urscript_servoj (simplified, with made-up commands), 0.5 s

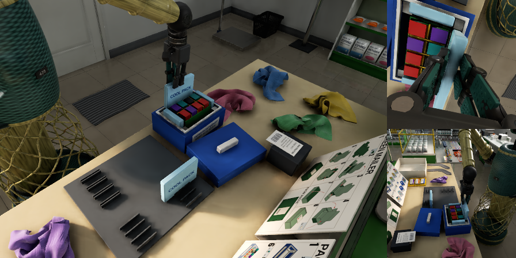R joints 133 6 49 94 -43 -65 -4, 706 101 213, -2 -5 -100, -89 45 0, 20. Torso joints 598. Base. Camera 968 -676 756, -16 70 -69, 96 28 6
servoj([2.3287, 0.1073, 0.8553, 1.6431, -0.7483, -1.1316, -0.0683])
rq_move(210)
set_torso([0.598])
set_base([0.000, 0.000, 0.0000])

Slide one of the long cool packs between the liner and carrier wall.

servoj([2.3125, 0.1000, 0.8568, 1.6419, -0.7650, -1.1290, -0.0548])
rq_move(233)
set_base([0.000, 0.000, 0.0003])
